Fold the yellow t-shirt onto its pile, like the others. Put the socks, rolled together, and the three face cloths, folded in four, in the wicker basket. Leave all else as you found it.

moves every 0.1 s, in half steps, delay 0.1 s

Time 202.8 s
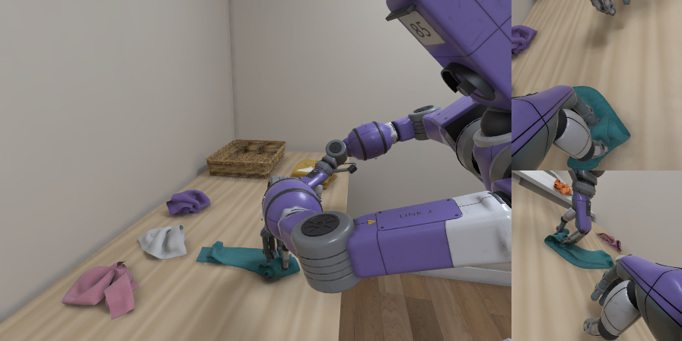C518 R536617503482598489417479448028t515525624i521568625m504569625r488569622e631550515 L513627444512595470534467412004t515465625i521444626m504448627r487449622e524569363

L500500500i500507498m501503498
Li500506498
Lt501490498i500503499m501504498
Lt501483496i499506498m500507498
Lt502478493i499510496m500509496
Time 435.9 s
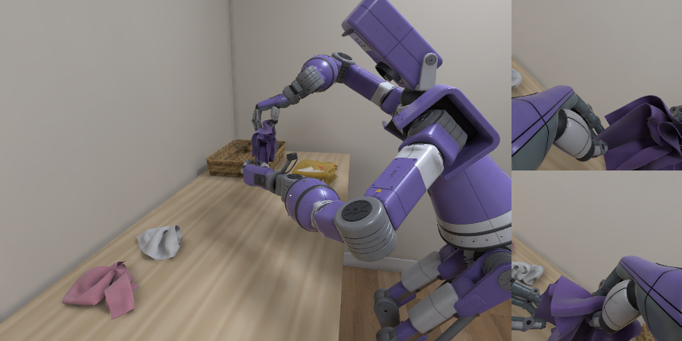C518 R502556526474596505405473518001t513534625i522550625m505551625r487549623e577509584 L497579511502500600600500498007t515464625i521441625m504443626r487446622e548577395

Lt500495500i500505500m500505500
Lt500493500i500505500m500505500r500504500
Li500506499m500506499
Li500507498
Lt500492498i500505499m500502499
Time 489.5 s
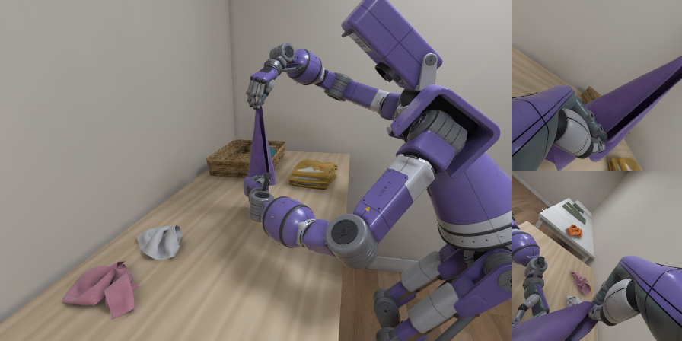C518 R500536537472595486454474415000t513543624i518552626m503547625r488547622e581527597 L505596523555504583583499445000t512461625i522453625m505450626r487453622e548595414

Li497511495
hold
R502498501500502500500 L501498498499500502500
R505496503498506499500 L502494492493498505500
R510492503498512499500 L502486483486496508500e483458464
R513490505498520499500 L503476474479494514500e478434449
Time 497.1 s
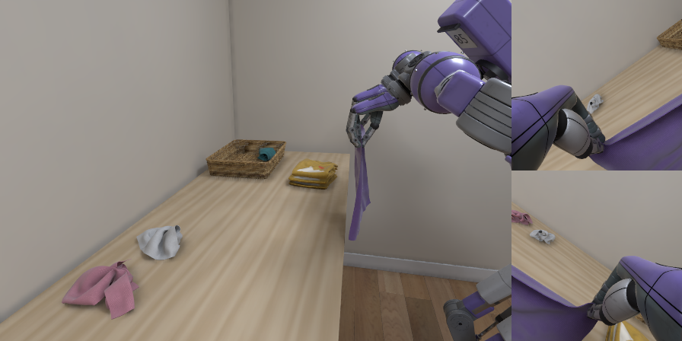C518 R582553527483598505406482528000t516542625i517553626m504546625r488547622e651516583 L565553469483598505595517473000t510461625i518453624m505450626r487453622e595524385

hold
hold
hold
hold
hold
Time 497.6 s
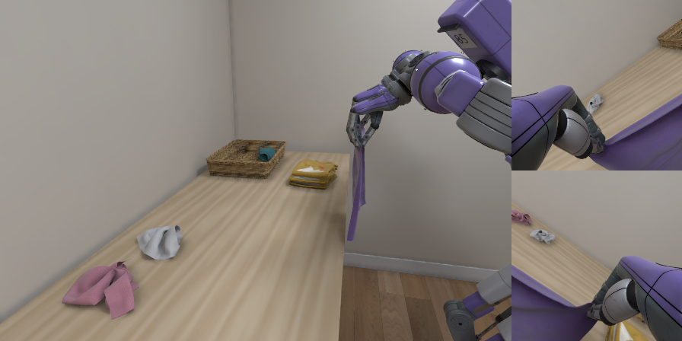C518 R582553527483598505406482528000t516542625i517553626m504546625r488547622e651516583 L565553469483598505595517473000t510461625i518453624m505450626r487453622e595524385

hold
hold
hold
hold
hold
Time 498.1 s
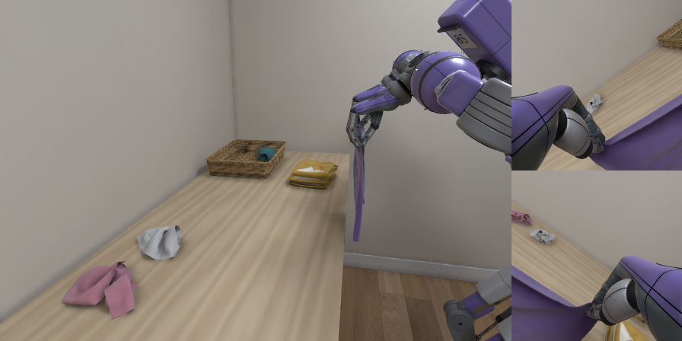C518 R582553527483598505406482528000t516542625i517553626m504546625r488547622e651516583 L565553469483598505595517473000t510461625i518453624m505450626r487453622e595524385

hold
hold
hold
hold
hold
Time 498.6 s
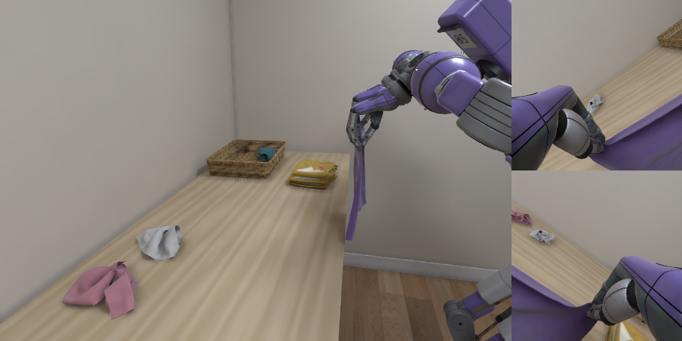C518 R582553527483598505406482528000t516542625i517553626m504546625r488547622e651516583 L565553469483598505595517473000t510461625i518453624m505450626r487453622e595524385

hold
hold
hold
hold
hold
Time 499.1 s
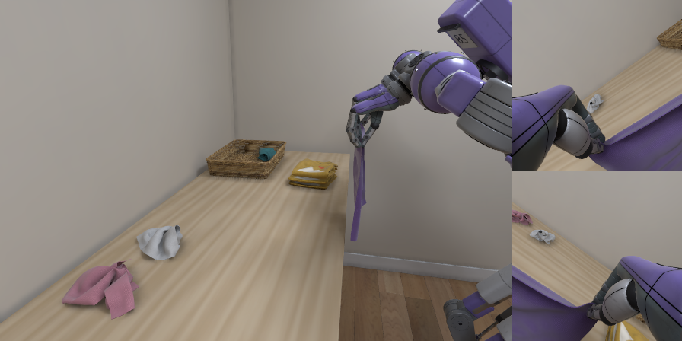C518 R582553527483598505406482528000t516542625i517553626m504546625r488547622e651516583 L565553469483598505595517473000t510461625i518453624m505450626r487453622e595524385

hold
R504512500 L504512497
R509524500 L507524495
R511542501500498500500 L511542492
R510552503 L511552492
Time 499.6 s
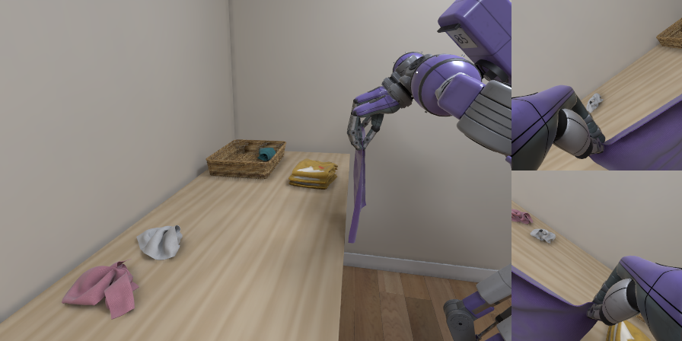C518 R583555527483598505406482528000t516542625i517553626m504546625r488547622e651517584 L566555469483598505595517473000t510461625i518453624m505450626r487453622e595525385

R506560501 L507558495t507476490
R502560501 L502558496
R497560501e493522505 L498560499
R494560503 L493560501
R483554507 L484554505e495520502
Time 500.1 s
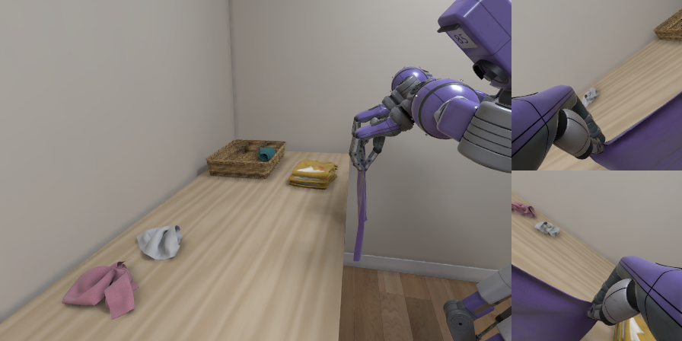C518 R584570527483598505405482527000t516542625i517553626m504546625r488547622e650524586 L567570468483598505595517473000t510462624i518453624m505450626r487453622e594533383

R472550510 L471548507499500502500
R458540514501500503500 L458538511501500503500
R450528516 L449528513503500504500
R446520516503500504500 L445522513502500505500
R445518518502500505500e485510494 L444518515
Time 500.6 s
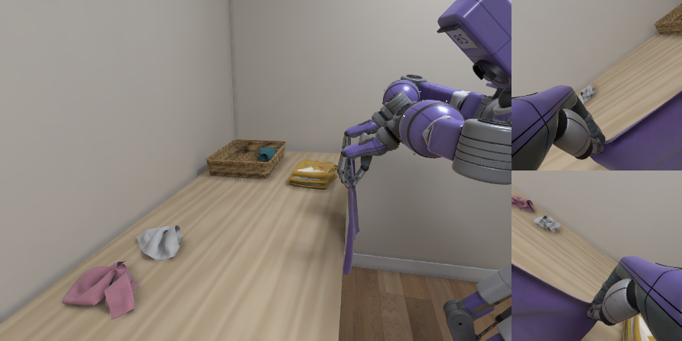C518 R576581529482598505405481527000t516542625i517553626m504546625r488547622e646530585 L559581470482598505594519473000t510462624i518454624m505450626r487453622e592538384

R445518518e482510490 L444518515500498504500
R444518519502500505500e482508490 L444518515502500505500
R446522516 L447522514
R446524516 L445522513502500505500e490508518
R447528517501500503500 L448528512
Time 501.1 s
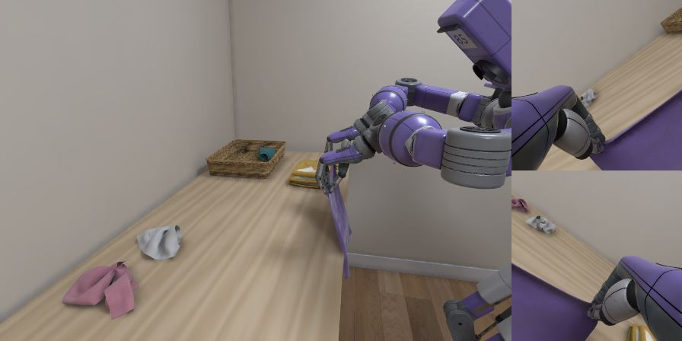C518 R562586533479598506406478526000t516542625i517553626m504545625r488547622e642533583 L545586474479598506594522473000t510462624i518454624m505450626r487453622e589542389

R447528517502500505500 L447528514
R450530516 L448530512501500503500
R448530515 L447530514
R450530516501502503500 L449530513500500504500
R452530517e477516483 L452530513e489512528
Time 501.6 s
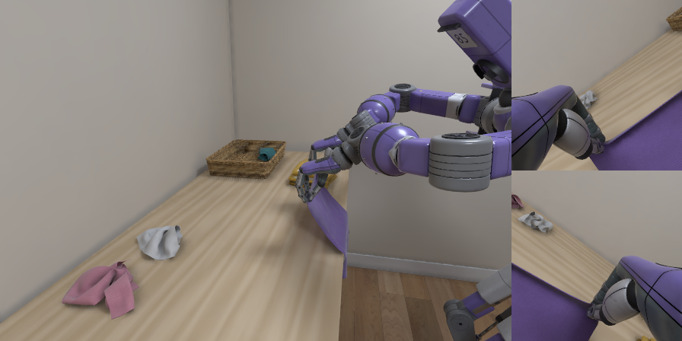C518 R548594537477597506406476526000t516542625i517553626m504545625r488547622e636538580 L532594478477597507593524473000t510462624i518454624m505450626r487453622e587546395

R461526513501500503500e483510486 L460526510501500503500
R469518510 L469518506
R483508507501500503500 L483510502
hold
R499498502
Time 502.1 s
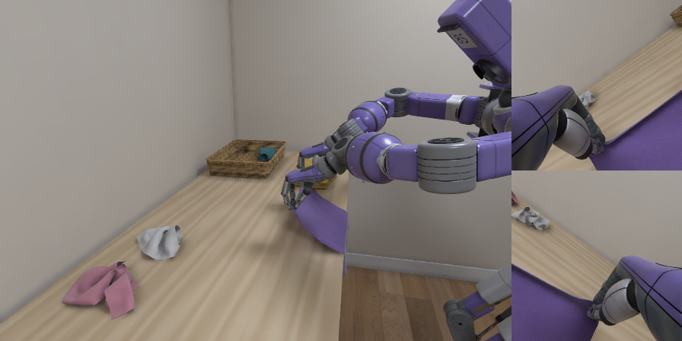C518 R540600539476597507407475526000t517542625i517553626m504545625r488547622e632541576 L523600480476597507593525473000t510462624i518454624m505450626r487453622e585549400

hold
L498500499
hold
hold
hold
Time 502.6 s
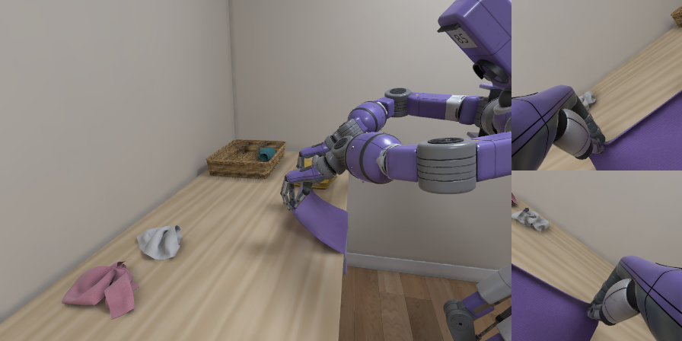C518 R539600539475597507407474526000t517542625i517553626m504545625r488547622e632542576 L523600480475597507593526473000t510462624i518454624m505450626r487453622e585549400

hold
hold
hold
hold
hold
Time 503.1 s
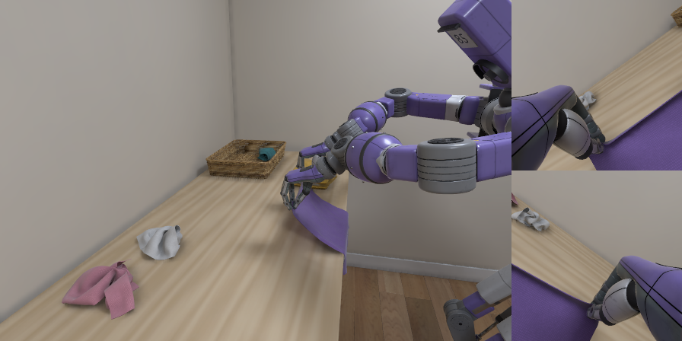C518 R539600539475597507407474526000t517542625i517553626m504545625r488547622e632542576 L523600480475597507593526473000t510462624i518454624m505450626r487453622e585549400

hold
hold
hold
R496500503 L495500502
R491500504 L489500503
R483502507 L484502505
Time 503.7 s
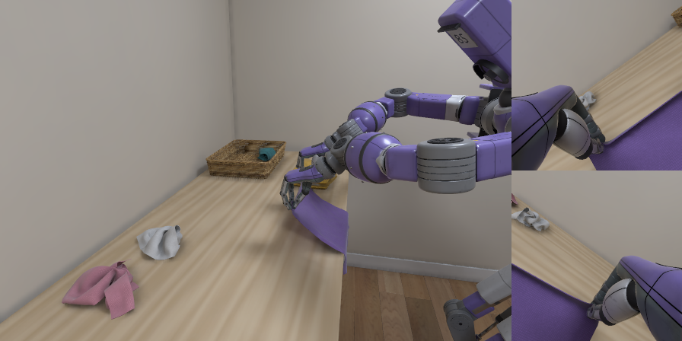C518 R539600539475597507407474526000t517542625i517553626m504545625r488547622e631542576 L522600480475597507593526474000t510462624i518454624m505450626r487453622e585549400

R477502508 L479502505
R476502507 L477502505
R478500506 L477502505
R483502507 L481502506
R485502506 L486502504
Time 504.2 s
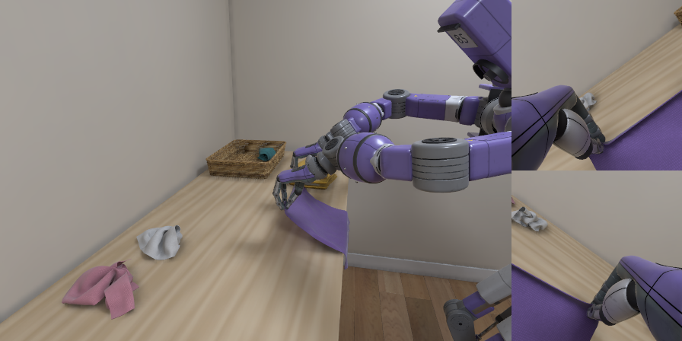C518 R534601541475597507407474526000t517542625i517553626m504545625r488547622e629542574 L517601482476597507593525473000t510462624i518454624m505450626r487453622e584549403

hold
hold
hold
hold
L498500499
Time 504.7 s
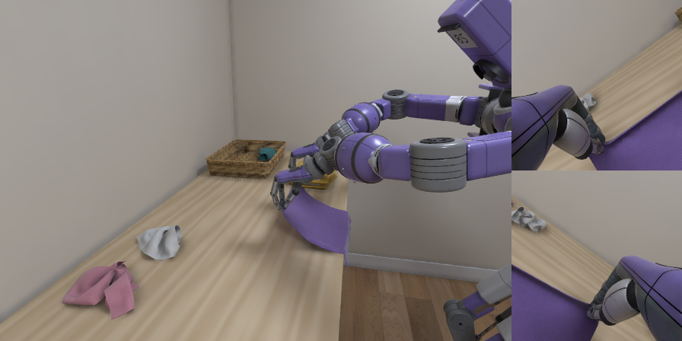C518 R532601541475597507407474526000t517542625i517553626m504545625r488547622e628543573 L516601482475597507593526473000t510462624i518454624m505450626r487453622e583550404

hold
hold
hold
hold
hold
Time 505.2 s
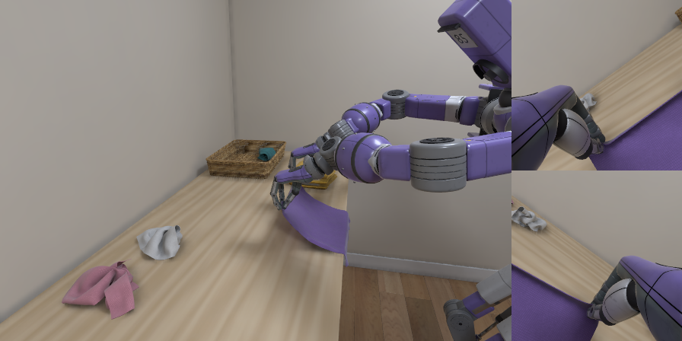C518 R532601541475597507407474526000t517542625i517553626m504545625r488547622e628543573 L515601482475597507593526473000t510462624i518454624m505450626r487453622e583550405

hold
hold
hold
hold
hold
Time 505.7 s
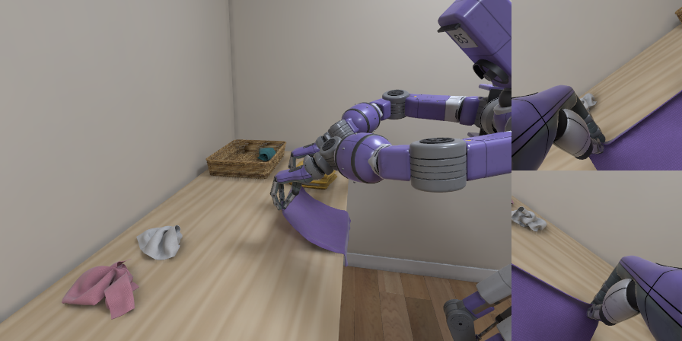C518 R532601541475597507407474526000t517542625i517553626m504545625r488547622e628543573 L515601482475597507593526473000t510462624i518454624m505450626r487453622e583550405

hold
R494502503 L493500501
R486502504 L486502504
R484504505 L484504505
R485502506 L485504503
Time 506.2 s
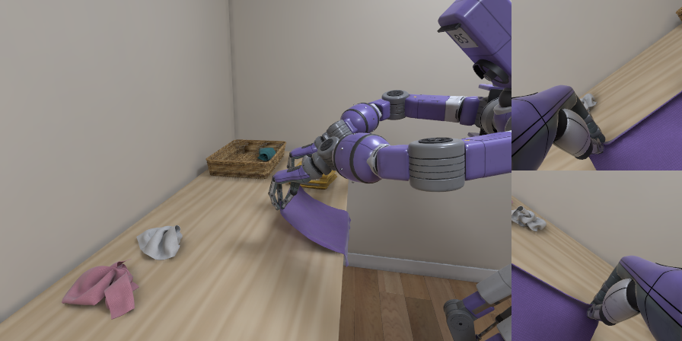C518 R531601542475597507407474526000t517542625i517553626m504545625r488547622e628543572 L514601483476597507593525474000t510462624i518454624m505450626r487453622e583550405

R489502503 L490502501
hold
hold
hold
hold
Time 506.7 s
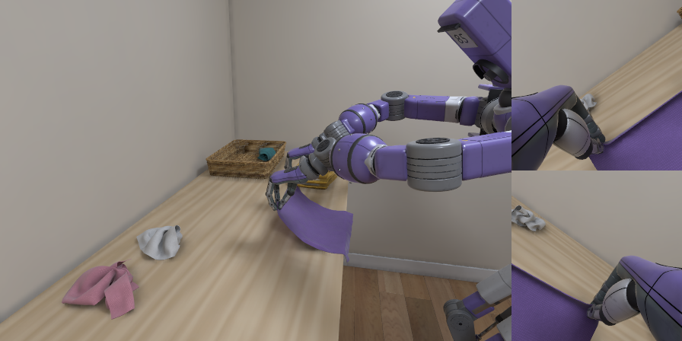C518 R529602542475597507407474526000t517542625i517553626m504545625r488547622e627544571 L512602483475597507593525474000t510462624i518454624m505450626r487453622e583550407

hold
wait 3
R513502498501500503500 L511504497501500503500e502496492
R525506496502500505500 L524508493502500505500
R540512490504500509500e519506520 L539510487503500511500
R551516487503500511500e525510525 L550514484502500513500
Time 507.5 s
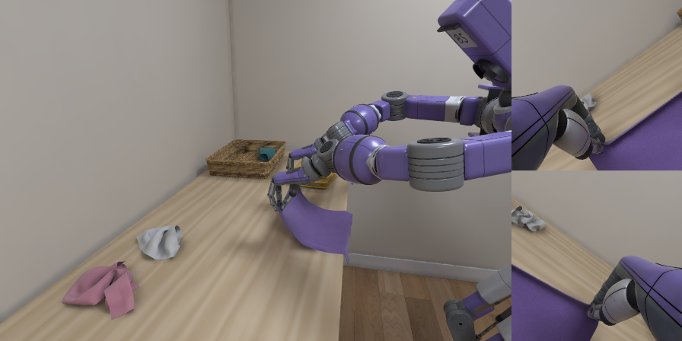C518 R531602542473596507407472526000t517542625i517553626m504545625r488547622e628544573 L514602482474596508592527474000t510462624i518454624m505450626r487453622e583550405

R556514485504500514500e529514527 L555514482502500513500
R556512485504500514500e526518523 L557514483503500511500
R556510485502500513500e525518521 L557510483504500514500
R559512484503500511500e527518522 L558512482504500514500
R557512483505500512500t501523490e523518517 L557510483504500514500
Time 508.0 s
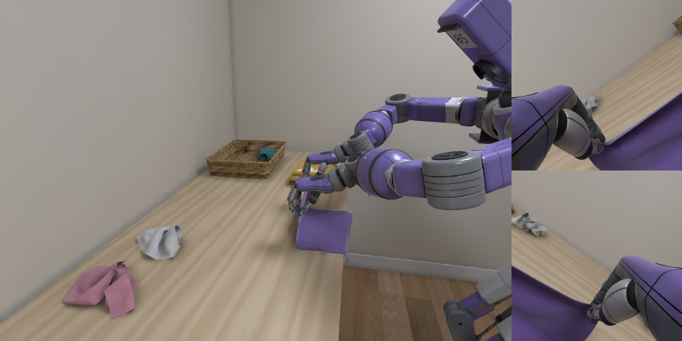C518 R545605538462592510411461525000t517542625i517553626m504545625r488547622e635548579 L528605479463592511589539475000t510462624i518454624m505450626r487453622e587555395

R556516485504500514500 L557516483502500513500
R551520487503502515500 L554522484504498514500
R549526486505500516500 L552528485505500516500e516528484
R549532486507500517500 L550532484505500516500
R545534488505500516500 L548532487505500516500
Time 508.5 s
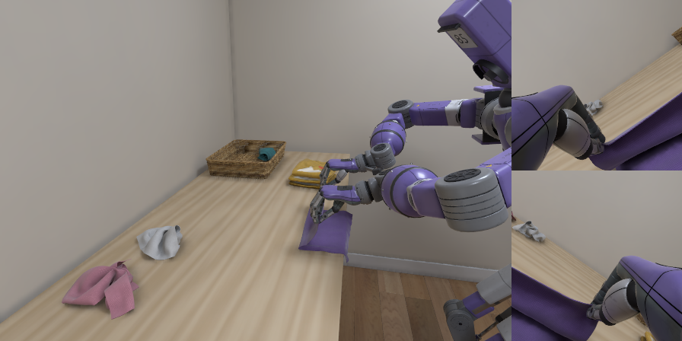C518 R558609534451586514417449523000t517542625i517553626m504545625r488547622e640555582 L542610474451586514583551477000t510462625i518454624m505450626r487453622e592562389

R543538487505500516500e506538497 L549538486503500515500
R543538487506500515500 L547538485503500515500
R542538489504500514500 L544536486503500515500
R542538489504500514500 L546538487504500514500e516534500
R542538489504500514500 L545538488504500514500e514534503
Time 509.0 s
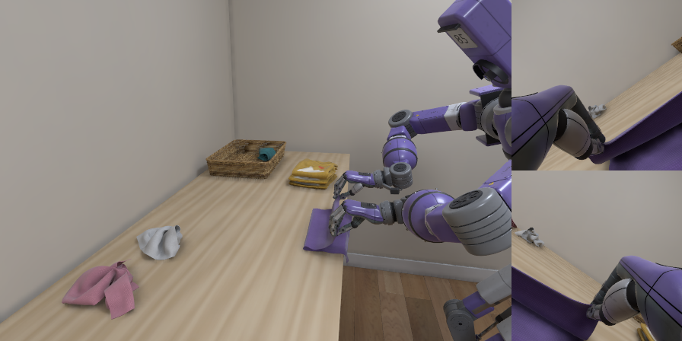C518 R569618531439578517425437521000t517542625i517552626m504545624r488547622e643566582 L554618471439578517575563479000t510462625i518454624m505450626r487453622e596571386

R541540488503500511500 L542540486503500511500e514534503
R533534490502500508500 L534534489502500508500e512528502
R522524494503500506500 L524524493501500507500
R513514498
L503504499
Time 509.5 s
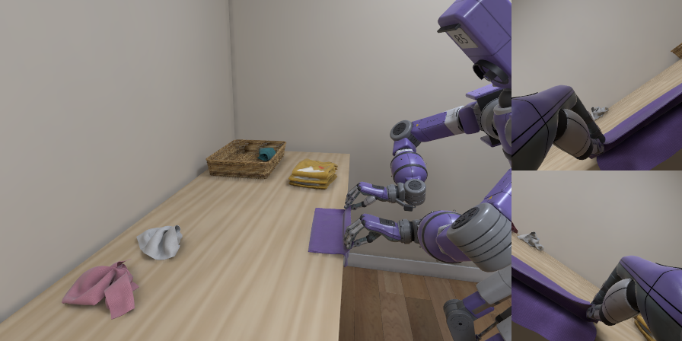C518 R578627528432571519431430519000t517541625i517552626m504545624r488547622e644575579 L564627468432571519568570480000t510463625i518454624m505450626r487453622e600579387

hold
hold
hold
hold
hold
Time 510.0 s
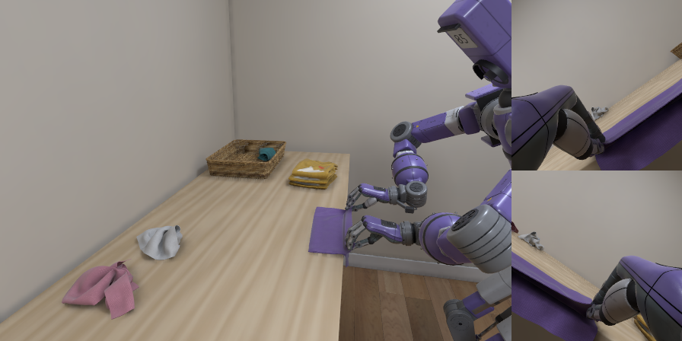C518 R579627528432571519432430519000t517541625i517552626m504545624r488547622e645575579 L564627468432571519568571480000t510463625i518454624m505450626r487453622e600579387

hold
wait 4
R504500500
R510500499
R516502495
R522504494
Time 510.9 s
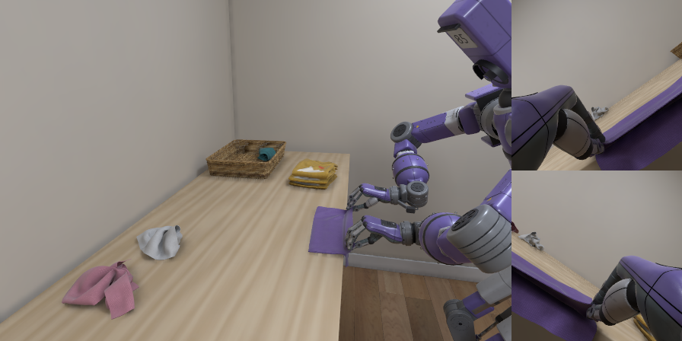C518 R580627528432571519432430519000t517541625i517552626m504545624r488547622e645575579 L564627468432571519568570480000t510463625i518454624m505450626r487453622e600579387

R522504494e516518500
R522506494e520520502 L500500500502500501500
R522508494e519522499
R522510494499500502500e517520498
R516510495e517518498
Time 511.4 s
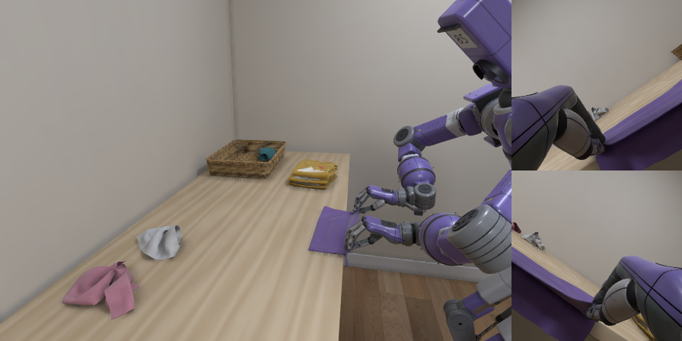C518 R586629526432571519432430519000t517541625i517552626m504545624r488547622e649580579 L564627468432571520568571481000t510463625i518454624m505450626r487453622e600579387

R511508497e514514499
Re509510500
hold
hold
hold
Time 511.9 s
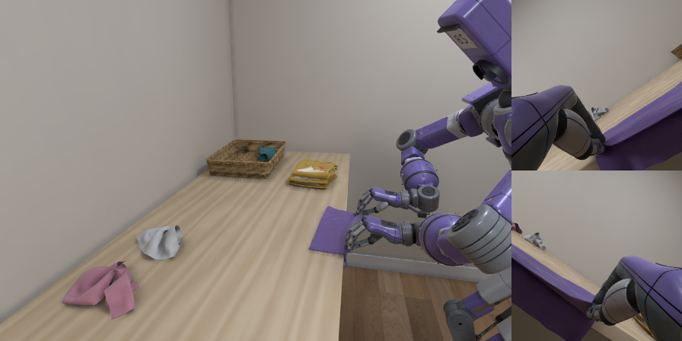C518 R588630525432571519432429519000t517541625i517552626m504545624r488547622e651583579 L564627468432571520568571481000t510463625i518454624m505450626r487453622e600580387

hold
hold
hold
hold
hold
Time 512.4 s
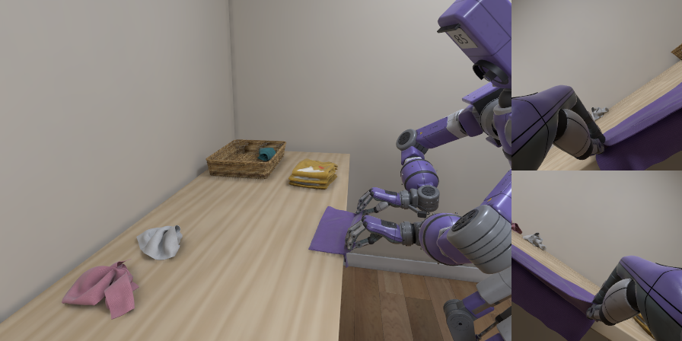C518 R588630525432571519432429519000t517541625i517552626m504545624r488547622e651583579 L564627468432571520568571481000t510463625i518454624m505450626r487453622e600580387

hold
hold
hold
hold
hold
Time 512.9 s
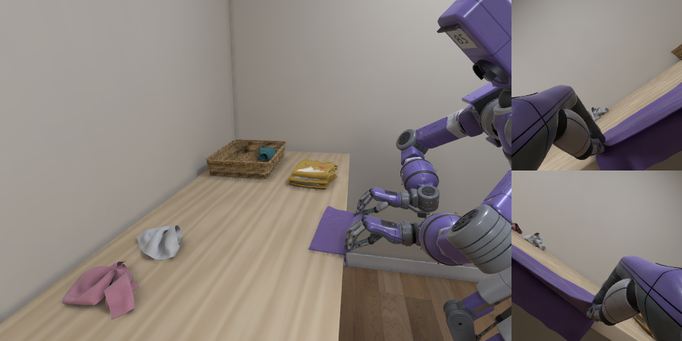C518 R588630525432571519432429519000t517541625i517552626m504545624r488547622e651583579 L564627468432571520568571481000t510463625i518454624m505450626r487453622e600580387

hold
hold
hold
Rt500518493i503486495m500500499r500504500
Rt499502498i504499499m500512501r499511500
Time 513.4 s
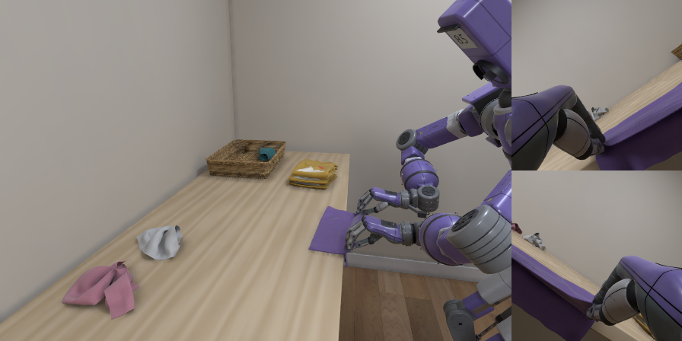C518 R588630525432571519432429519000t517541625i517552626m504545624r488547622e651583579 L564627468432571520568571481000t510463625i518454624m505450626r487453622e600580387

Rt498487499i503514500m500519501r499523502
Rt497484499i501517499m500521501r500516500
Rt498483499i500518498m500515500
Rt499492500i500509499r501504499
Ri500502500m500503500
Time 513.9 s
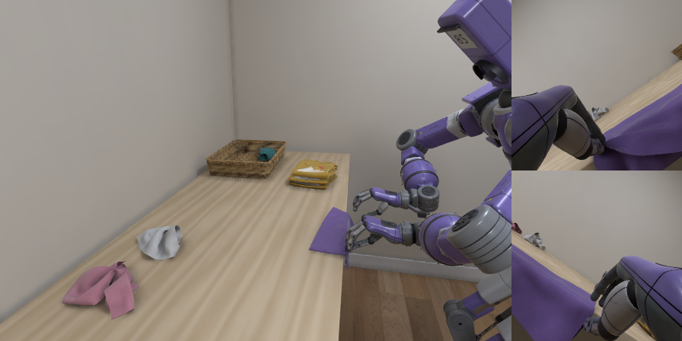C518 R588630526432571519432429519029t515524624i521569625m504568625r487567622e651583579 L564627468432571519568571481000t510463625i518454624m505450626r487453622e600580387

hold
R509502500
R520502502
R526502503
R526502503
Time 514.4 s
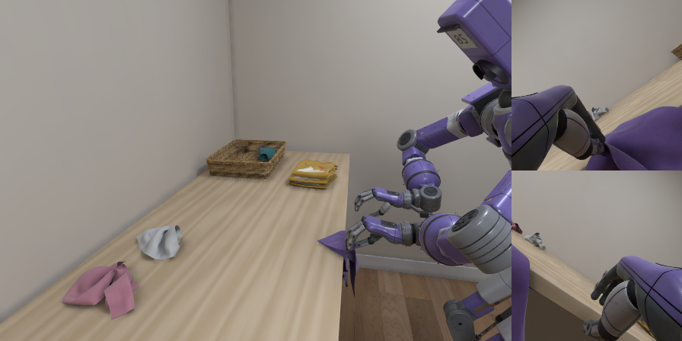C518 R590630526432571519432429519031t515524624i521570625m504569625r488570622e652583579 L564627468432571519568571481000t510463625i518454624m505450626r487453622e600580387

R526502503e525510505
R526504503e531512506
R519502503
hold
hold
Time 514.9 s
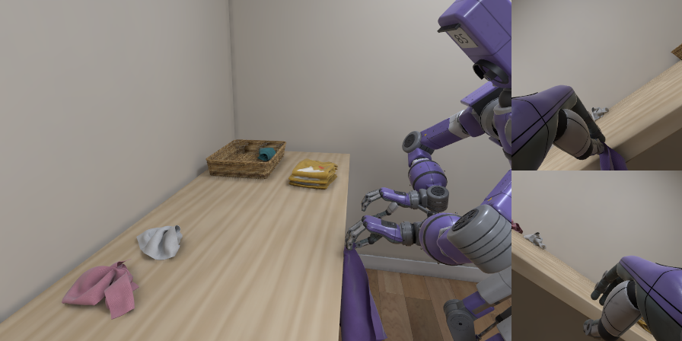C518 R596631526432571519432429519031t515524624i521570625m504569625r488570622e658585581 L564627468432571519568571481000t510463625i518454624m505450626r487453622e600579387

hold
hold
hold
R497500501
hold
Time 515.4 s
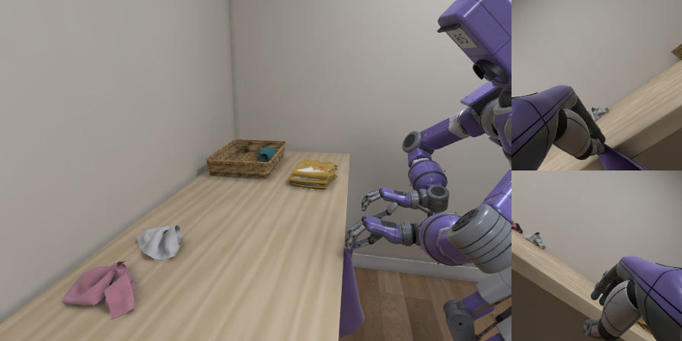C518 R596631526432571519432429519031t515524624i521570625m504569625r488570622e658585581 L564627468432571519568571481000t510463625i518454624m505450626r487453622e600579387

hold
hold
hold
hold
hold
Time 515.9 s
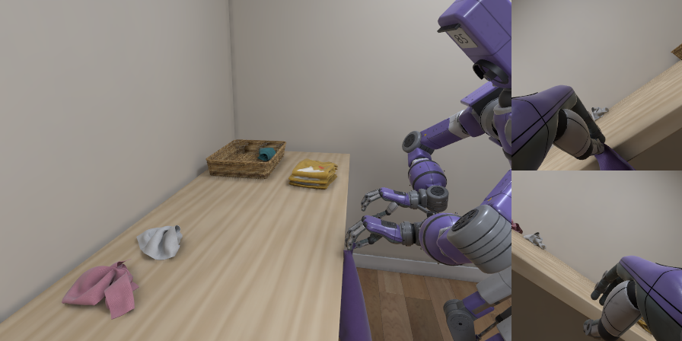C518 R596631527432571519432429519031t515524624i521570625m504569625r488570622e658585581 L564627468432571519568571481000t510463625i518454624m505450626r487453622e600579387

R503500504494502499500t500498500i500503500m500503500r500503500
R504502509487506499500
R506504515478508499500
R508504518473510499500
R509506521469510499500
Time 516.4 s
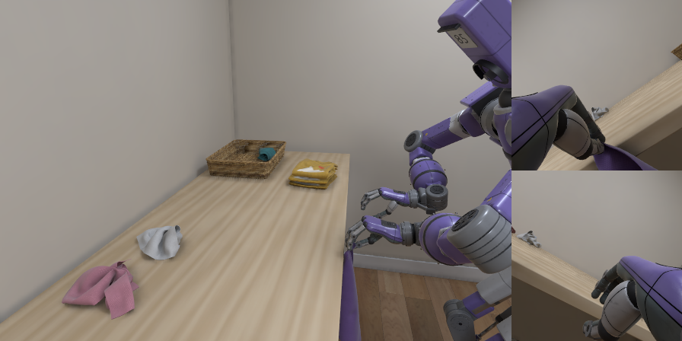C518 R597631528433573513433432530035t514522624i521572625m504572625r488573622e660584582 L564627468432571519568571481000t510463625i518454624m505450626r487453622e600579387

R509506521469508499500
R507506520468508501500
R507506520470508502500e521484516
R507508520470506502500e519482515
R506510522469506503500
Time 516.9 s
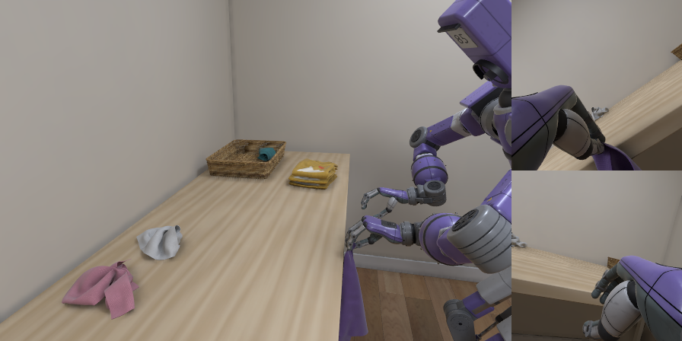C518 R599633533433574498436444553035t514522624i521572625m504572625r488573622e667582586 L564627468432571519568571481000t510463625i518454624m505450626r487453622e600579387

R504510518469504503500
R504510518469504503500
R504510518468504505500
R502510517467504507500
R499512513468502508500
